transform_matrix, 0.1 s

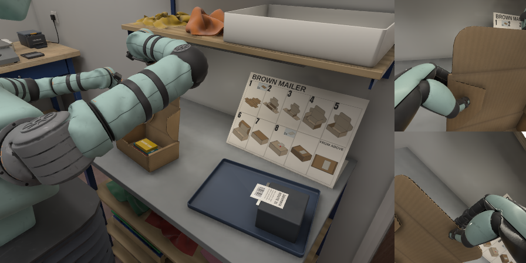R 571 -6 1050, 0 0 -100, 99 -10 0, 0, tips 13 32 104, 18 41 105, 7 42 105. L 563 93 955, -7 -78 -62, -100 4 7, 1, tips 13 -35 101, 18 -48 103, 3 -49 103. Base. Camera -60 -647 1415, 66 53 -52, 62 -78 -1
right matrix: 0.103 0.995 -0.002 0.571 0.995 -0.103 0.000 -0.006 0.000 -0.002 -1.000 1.050; gripper: 0.000; thumb: 0.013 0.032 0.104; index: 0.018 0.041 0.105; middle: 0.007 0.042 0.105
left matrix: 0.024 -0.997 -0.074 0.563 -0.627 0.042 -0.778 0.093 0.779 0.065 -0.624 0.955; gripper: 0.001; thumb: 0.013 -0.035 0.101; index: 0.018 -0.048 0.103; middle: 0.003 -0.049 0.103
base: 0.000 0.000 0.000

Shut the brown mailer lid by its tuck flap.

right matrix: 0.100 0.995 -0.003 0.570 0.995 -0.100 0.004 -0.003 0.004 -0.004 -1.000 1.050; gripper: 0.001; thumb: 0.017 0.058 0.090; index: 0.016 0.023 0.096; middle: 0.004 0.033 0.100
left matrix: 0.097 -0.992 -0.082 0.564 -0.629 0.003 -0.777 0.089 0.771 0.127 -0.624 0.950; gripper: 0.000; thumb: 0.015 -0.049 0.095; index: 0.017 -0.036 0.098; middle: 0.003 -0.045 0.101
